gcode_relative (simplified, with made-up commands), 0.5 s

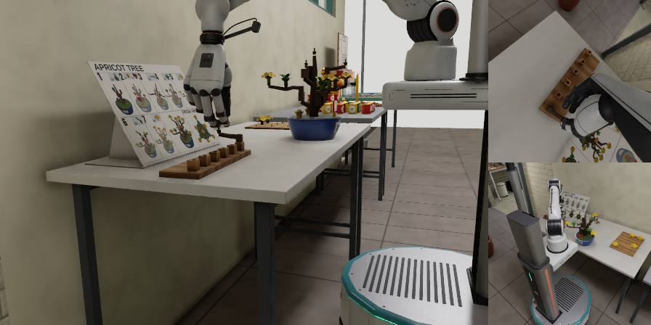R 580 431 854, 8 -53 -84, -4 84 -54, 21, tips 22 46 176, 34 87 178, 9 88 178, -14 57 94, -30 55 85. Base. Camera 70 1471 945, 39 -90 -19, -92 -39 -2

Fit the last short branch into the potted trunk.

G91 G1 X0.7 Y-18.9 Z-44.6 A0.0 B0.4 C-0.4 S20.9
M100 (index) 0.0 1.0 0.0
